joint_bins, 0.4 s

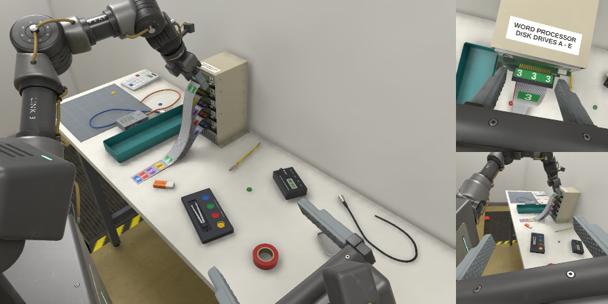R joints 93 38 -21 139 -58 18 -65, 314 -61 435, 5 98 -20, 94 2 35, 110. L joints -21 122 22 81 -63 18 -61, 546 645 241, 48 12 -87, 25 -97 0, 68. Torso joints 584. Base. Camera 175 -240 748, 36 68 -64, 88 -48 -1

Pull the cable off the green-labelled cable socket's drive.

128 128 128 128 128 128 128 255 127 128 128 127 129 128 128 158 128 128 128 128
